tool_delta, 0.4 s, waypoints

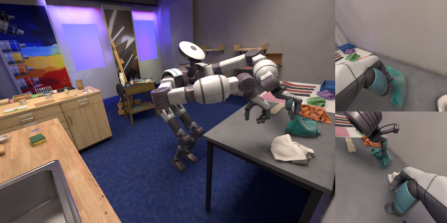R 463 442 797, -11 97 21, 96 16 -22, 39, tips 21 28 153, 30 88 155, 6 88 154. L 756 484 869, 7 94 -33, -99 3 -11, 0, tips 20 -48 154, 25 -67 155, 6 -63 155. Base. Camera 1407, -3 41 91, 100 8 0

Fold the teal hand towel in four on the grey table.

R499500500500500500501t500500500i500499500m500500500 L502496437501500518501t506464485i504523490m501511494
